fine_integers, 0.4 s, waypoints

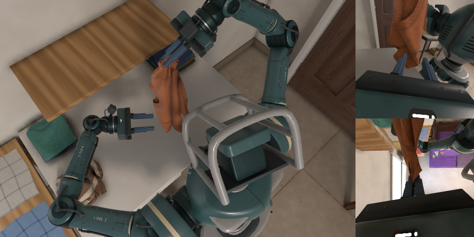R 342 -41 1342, 10 88 -47, -98 0 -21, 4. L 370 24 1009, -58 -81 -11, -81 58 1, 40. Base. Camera 4 227 1891, 32 -30 -90, -67 -74 1
34186,-4126,134204,-16140,14175,7356,388,37025,2427,100912,7944,-15341,7029,4026,0,0,0

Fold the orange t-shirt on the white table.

34188,-4128,134214,-16138,14177,7356,602,35064,-56,100562,7957,-15318,7038,3795,0,-19,0
